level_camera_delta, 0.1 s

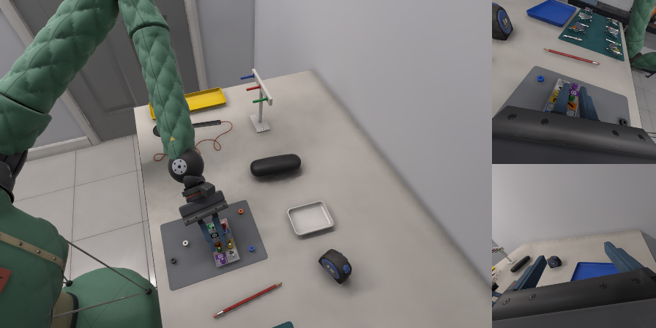R 137 475 -101, 73 15 67, 66 11 -74, 110. L -76 667 259, 38 53 -76, -89 0 -45, 19. Camera 710, -1 80 60, 100 1 0

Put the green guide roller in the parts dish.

R500500500500500500500 L500503500
